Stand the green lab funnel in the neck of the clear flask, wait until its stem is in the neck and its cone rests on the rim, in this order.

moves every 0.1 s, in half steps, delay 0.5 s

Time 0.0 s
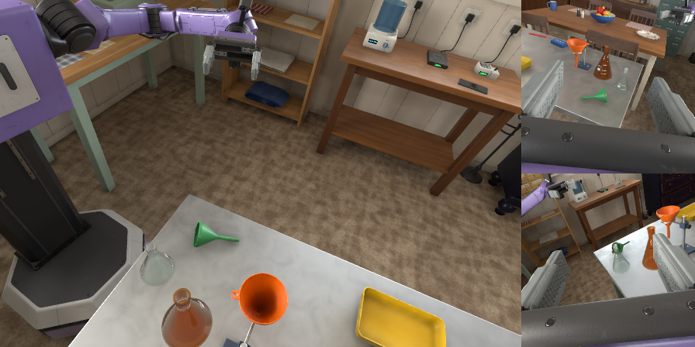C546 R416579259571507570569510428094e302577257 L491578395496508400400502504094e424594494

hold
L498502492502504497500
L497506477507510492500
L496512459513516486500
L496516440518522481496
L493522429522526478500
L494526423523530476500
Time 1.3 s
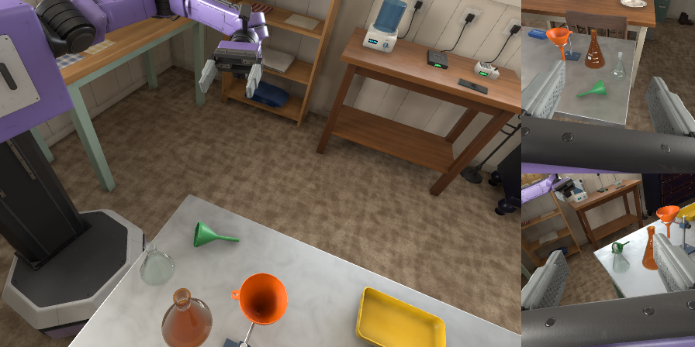C546 R416579259571507570569510428094e302577257 L490583379477527406405517528090e438569485

L499542427521528475500
L499544430522528474500
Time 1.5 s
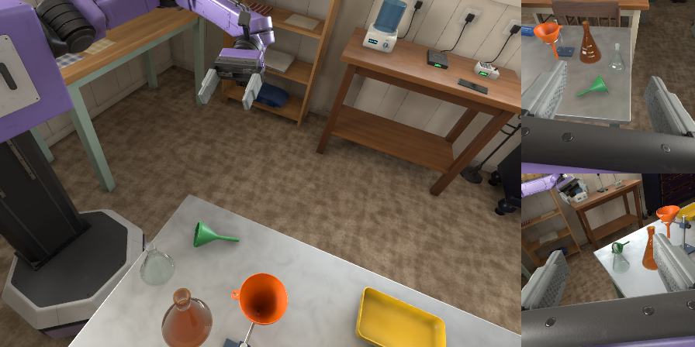C546 R416579259571507570569510428094e302577257 L490586372471535411410522538087e443561477

L498546432524528475500
L499546434524530475497
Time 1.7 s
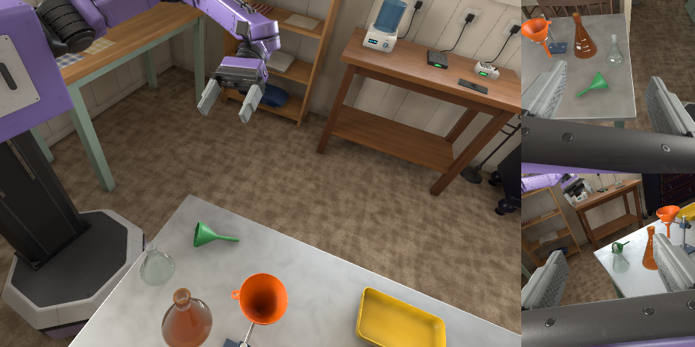C546 R416579259571507570569510428094e302577257 L489589367467542415414524545087e445558473

L499548439523530476500
L498548443523530476500
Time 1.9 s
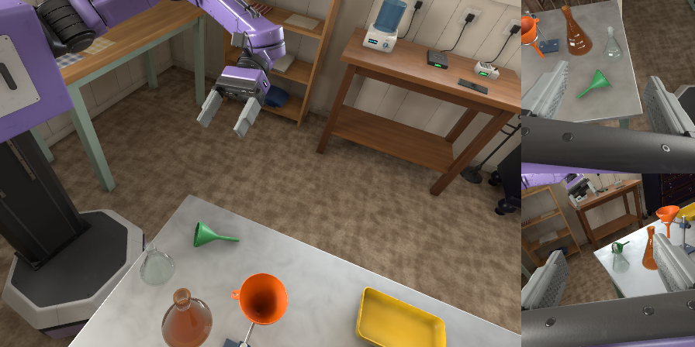C546 R416579259571507570569510428094e302577257 L489593359462552423423528557084e451553460

L498550448522530474500
L499550451522528474497
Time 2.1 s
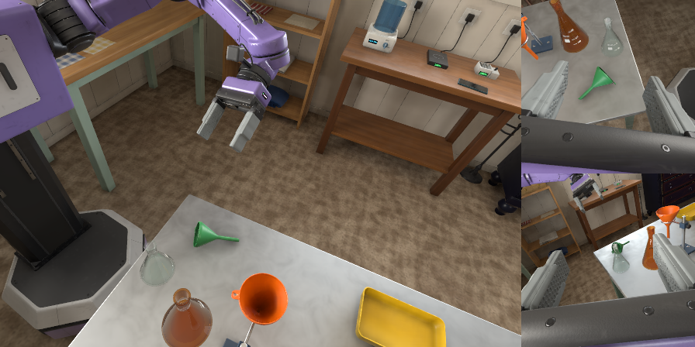C546 R416579259571507570569510428094e302577257 L489596355460558429428529563084e452551455

L497552457522528474500e502512413
L497552461524530475500
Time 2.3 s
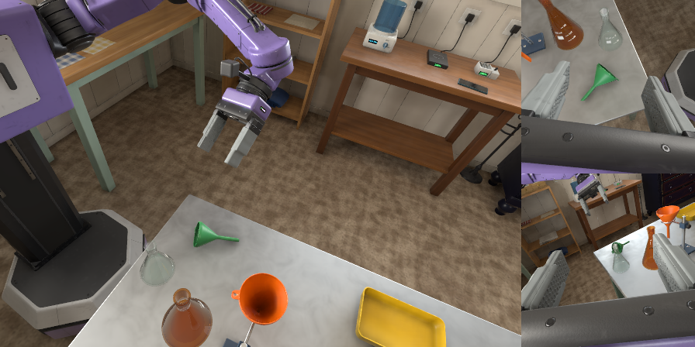C546 R416579259571507570569510428094e302577257 L489600349459566437437529572081e455550446

L498552468524530475500
L497552473522530474500
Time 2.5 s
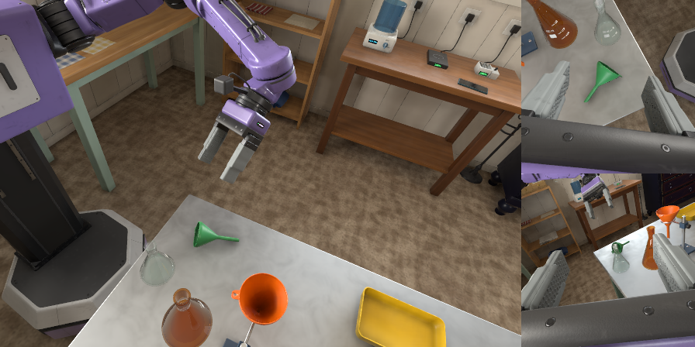C546 R416579259571507570569510428094e302577257 L489605344458573446446528579081e456549437

L495552481521528475500
L495546485519526479497
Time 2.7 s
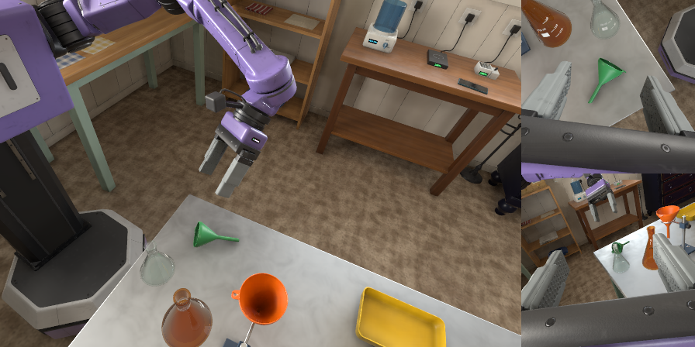C546 R416579259571507570569510428094e302577257 L489609340459579455455526586078e456549428

L495538493517520482500
L496528495513516486500
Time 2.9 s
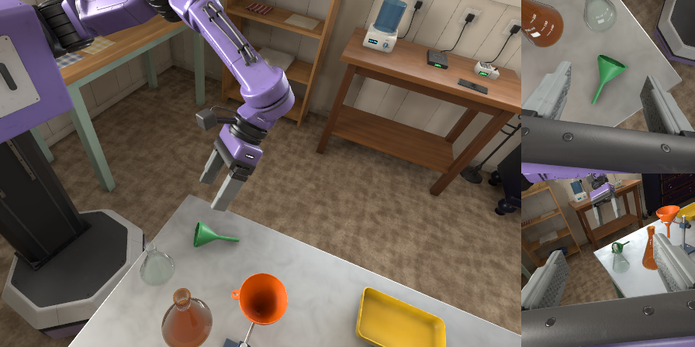C546 R416579259571507570569510428094e302577257 L488615336463587467468521592078e456552417

L498518499508510491500
hold
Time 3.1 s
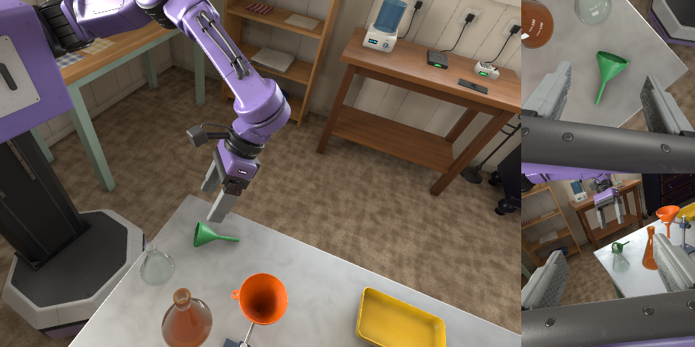C546 R416580259571507570569510428094e302577257 L488618334466590474476518595078e455552414

hold
hold
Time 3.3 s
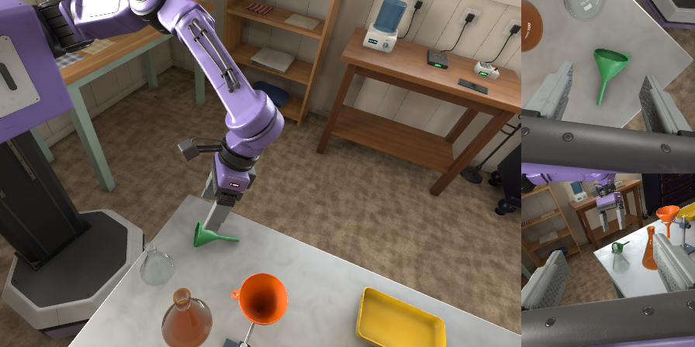C546 R416579259571507570569510428094e302577257 L488622333469593482484514598075e454553409

L500502500
L495516497
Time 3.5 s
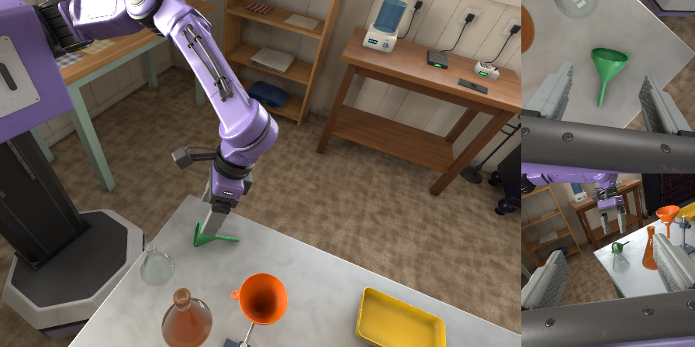C546 R416580258571507570569510428094e302577257 L487625333472595487489511599075e453554406

L489534496500500500496
L485554494
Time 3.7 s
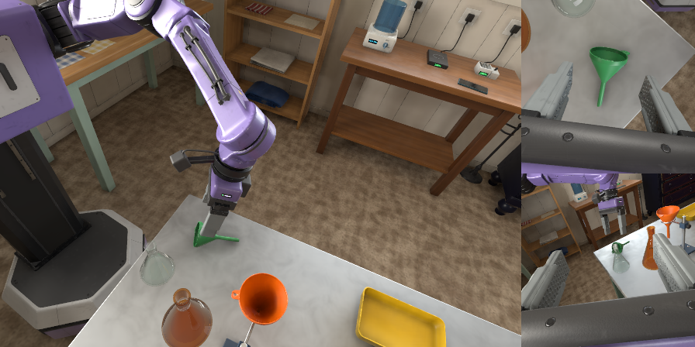C546 R416579259571507570569510428094e302577257 L487626333474596488491510599075e453554405

L483566493
L483564493
L485552494
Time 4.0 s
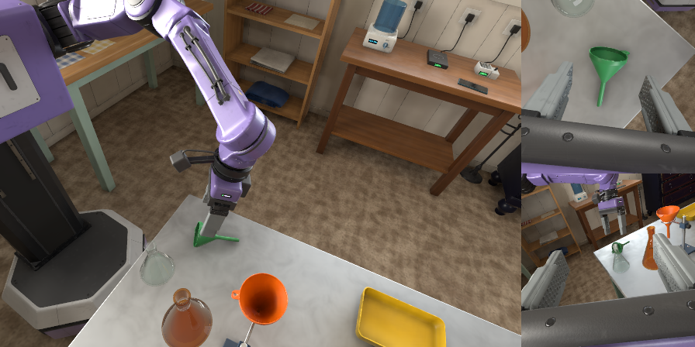C546 R416579259571507570569510428094e302577257 L487626333474596488491510599075e453554405

L489538496
L493524496498498499497e506512501
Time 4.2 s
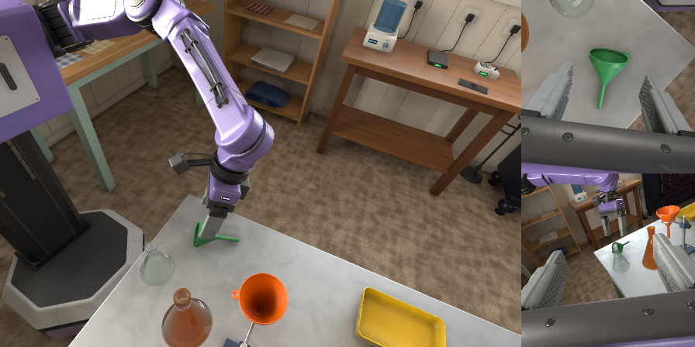C546 R416579259571507570569510428094e302577257 L486629332474596488491510599071e453555404

L497514498498498499497
L498508499
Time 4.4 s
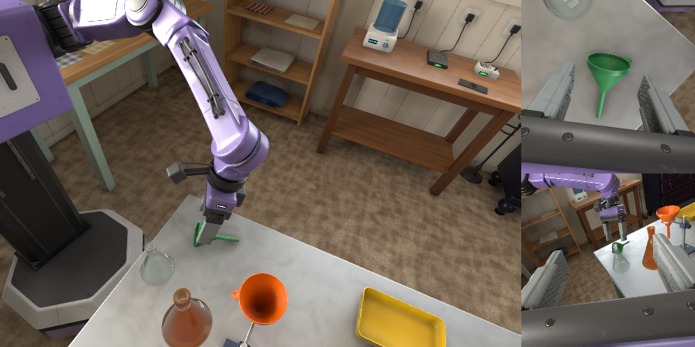C546 R416579259571507570569510428094e302577257 L485635331473596488491510599071e454557403

hold
hold
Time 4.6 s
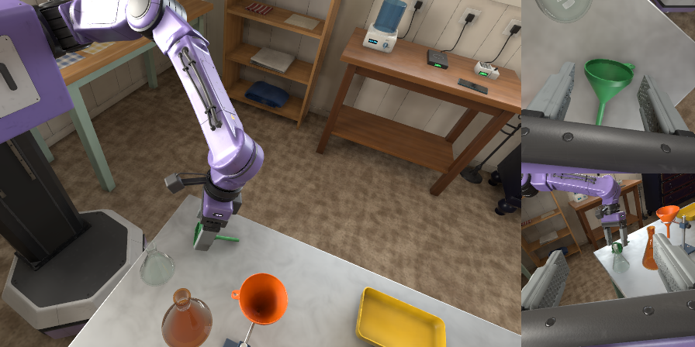C546 R416579259571507570569510428094e302577257 L483640331473596488491510599071e454558403

hold
L500500500500500500481
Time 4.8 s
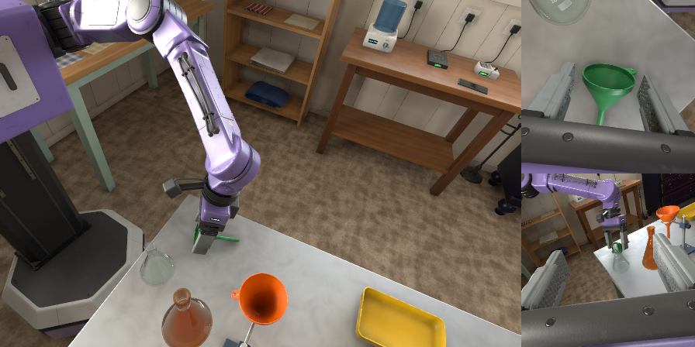C546 R416579259571507570569510428094e302577257 L483641331474596488490510599068e454559403

hold
hold
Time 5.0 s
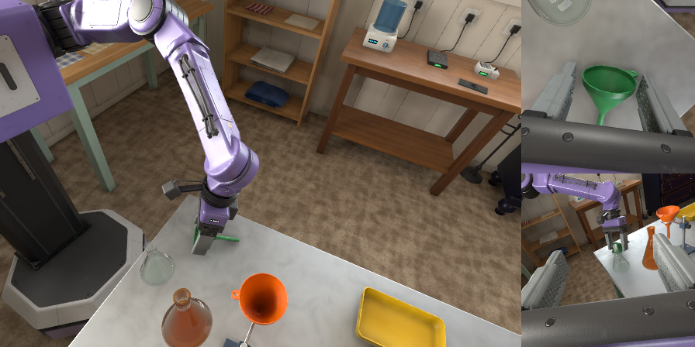C546 R416579259571507570569510428094e302577257 L483642331474596487490510599068e454559403

hold
hold
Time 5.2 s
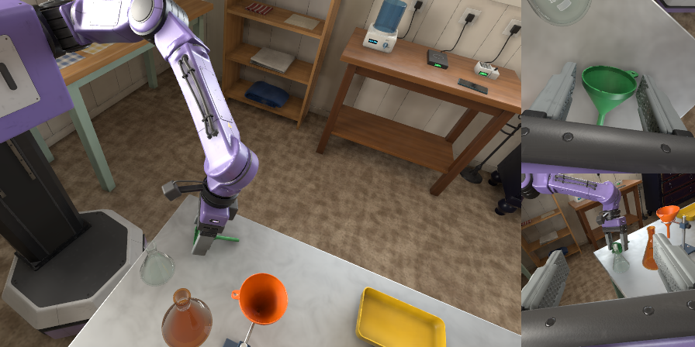C546 R416579259571507570569510428094e302577257 L483642330474596487490510599068e454559403

hold
L499482502
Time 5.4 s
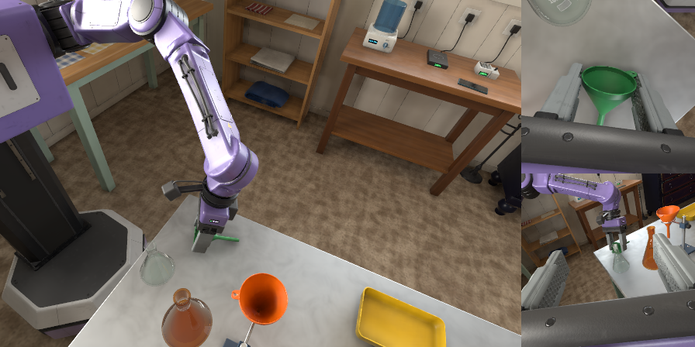C546 R416579259571507570569510428094e302577257 L483642330474596487490510599054e454559403

L498462499498496503500
L497442498492490509500
L495432497486484515500
L494428494483480518500
L492430493482478519500
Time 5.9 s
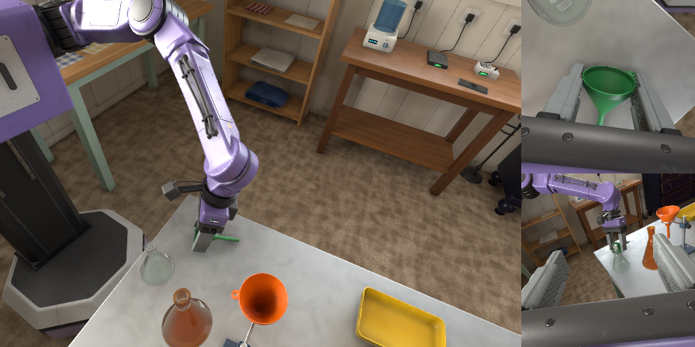C546 R416579259571507570569510428094e302577257 L483642330474596487490510599053e454559403

L491438492482478519500
L491446492484482516500
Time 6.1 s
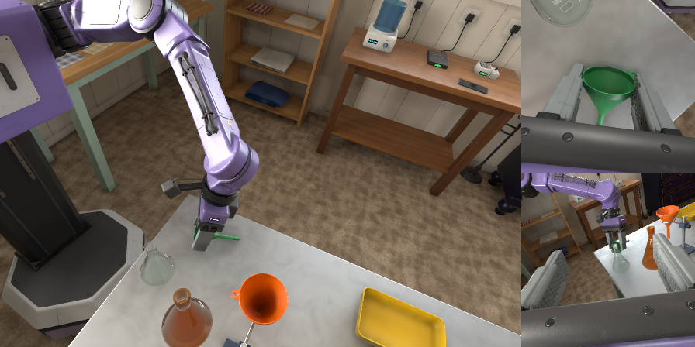C546 R416580259571507570569510428094e302577257 L483639330473595486488511599053e454557405

L491460492487486514500
L494472494491490511500
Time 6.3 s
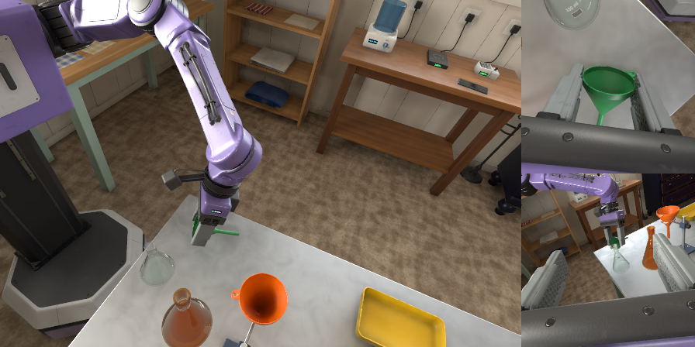C546 R416579258571507570569510429094e302577257 L482634330471594482484514598053e454556406

L498484496494494506500
hold
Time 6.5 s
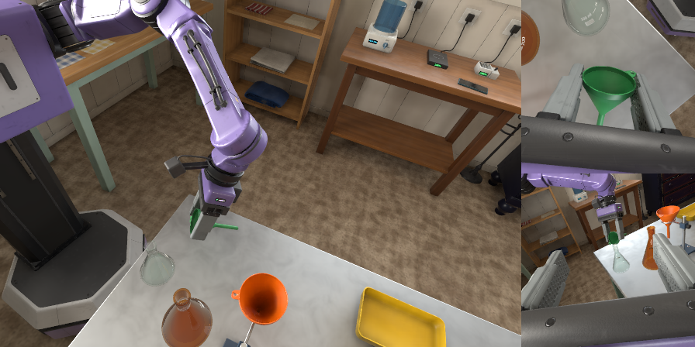C546 R416579259571507570569510429094e302577257 L482628330467591475477518596053e455553410

hold
hold
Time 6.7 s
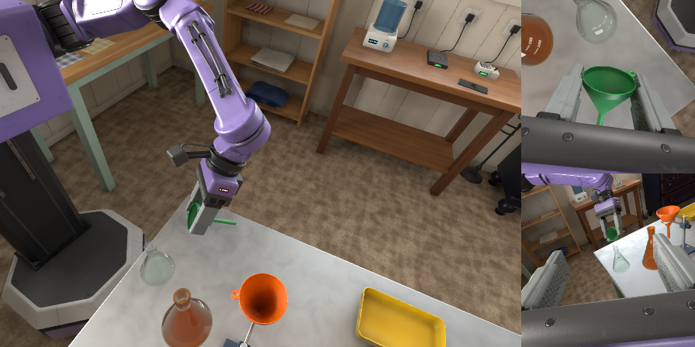C546 R416579259571507570569510429094e302577257 L481622329464587467469522592053e455551414

L496488495495494504500
L491474492491488511500
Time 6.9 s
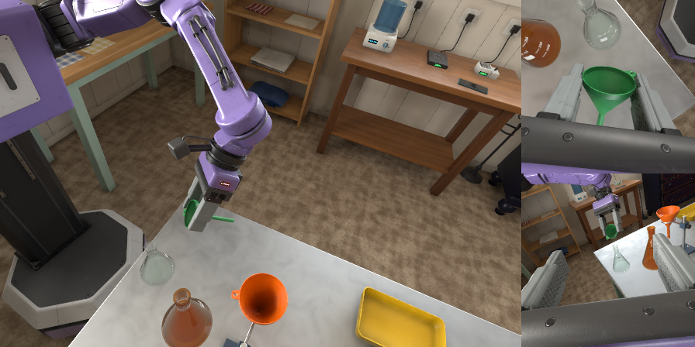C546 R416579259571507570569510429094e302577257 L480620328462586464466523591053e455551415

L485458486485480517500e505496535
L482448483481476521500
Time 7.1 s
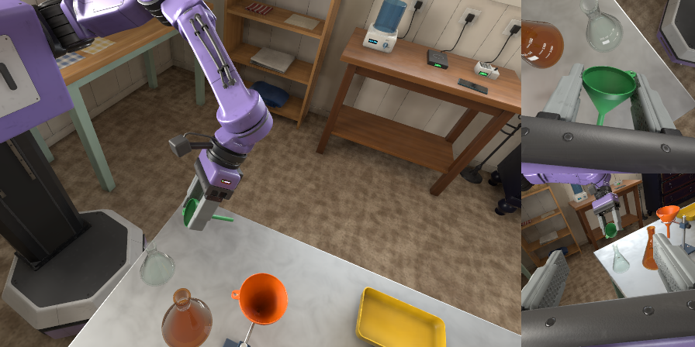C546 R416579259571507570569510428094e302577257 L480619328462585463465524591053e455551415

L480444479477472524500
L479446476474472524500
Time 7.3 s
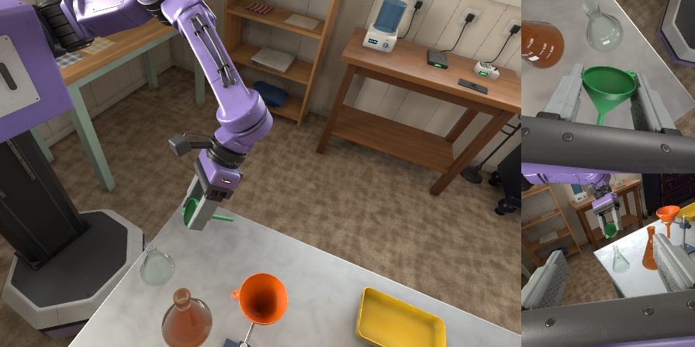C546 R416579259571507570569510428094e302577257 L480619328462585463465524590053e455551415

L479452476473470526500
L478456478473470526500
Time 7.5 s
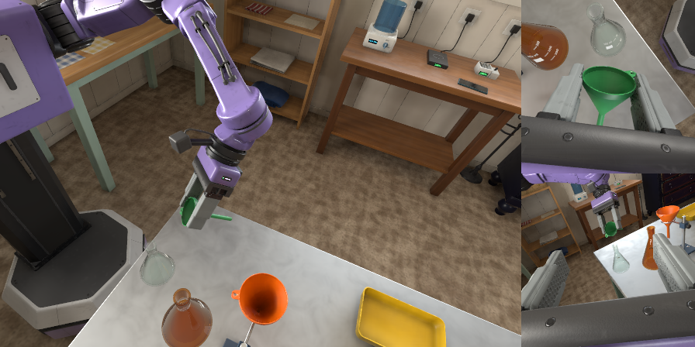C546 R416580258571507570569510428094e302577257 L479617327461582459460525588053e455551417

L480460479476470525500
L480464479476472525500
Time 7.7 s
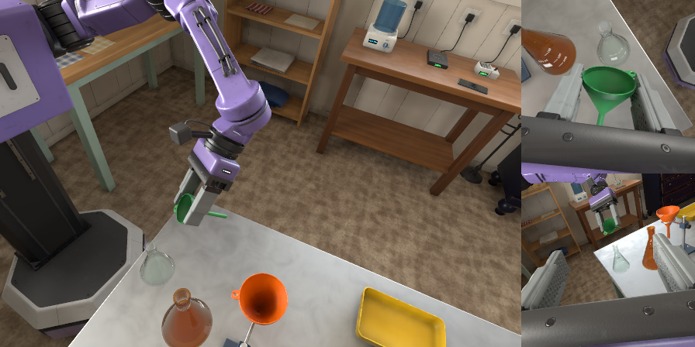C546 R416579259571507570569510429094e302577257 L478612325459577451452528583053e456550420

L481468477476472525500
L481472477473472526500
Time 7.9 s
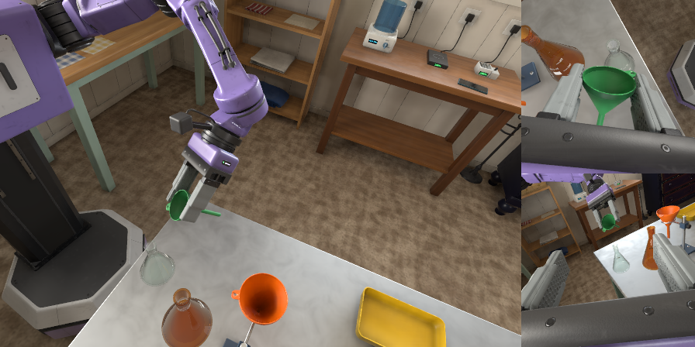C546 R416579259571507570569510429094e302577257 L475606323459568439440530574053e456550426

L483476478474470524500
L482480480474470524500
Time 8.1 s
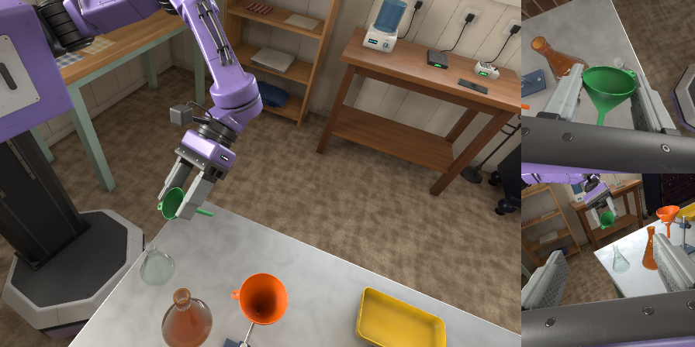C546 R416579259571507570569510429094e302577257 L474604321459561432433531568053e456550429

L482484483476470525500
L483486481476470525500
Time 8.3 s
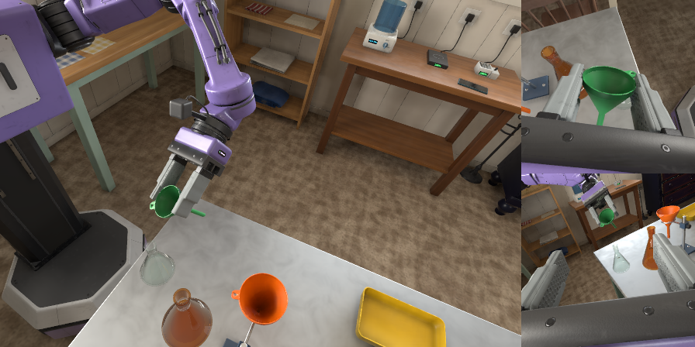C546 R416579259571507570569510429094e302577257 L472601319461554425426530560053e457550432

L485492482476472525500
L486494485474472524500
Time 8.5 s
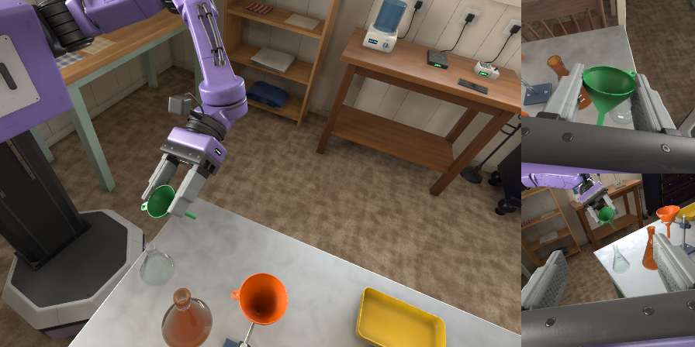C546 R416579259571507570569510429094e302577257 L470598317464544418419528551053e457552436

L489496487474470524500
L491498488474470524500
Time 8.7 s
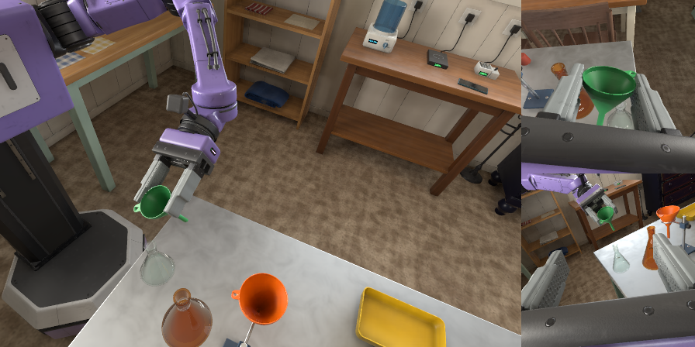C546 R416579259571507570569510429094e302577257 L468596315470533411411524539053e458556441

L492500490477472524500
L494500494479476520500
